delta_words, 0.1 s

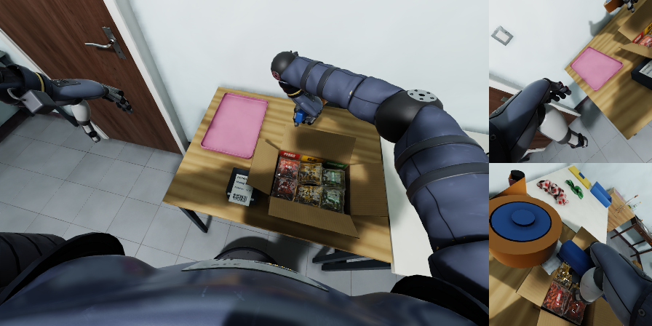R 211 520 472, -1 100 -1, 97 1 -25, 0, tips -8 25 121, 19 32 85, 6 29 82, -8 26 80, -19 29 76. L -324 361 323, 0 100 0, -45 0 -89, 88, tips 15 4 124, 21 -98 125, 4 -98 125, -13 -99 121, -27 -97 106. Base. Head 7 60. Camera 758, 0 87 50, 100 0 0

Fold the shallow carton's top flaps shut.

R right 8 up 10 near 4 tipnear 2 ccw 5 tipleft 3t501508499i500499497m500498491r500497490l503499495 L right 1 near 1 tipaway 0 open 8t500508499i500493499m500492500r500494500l499493496
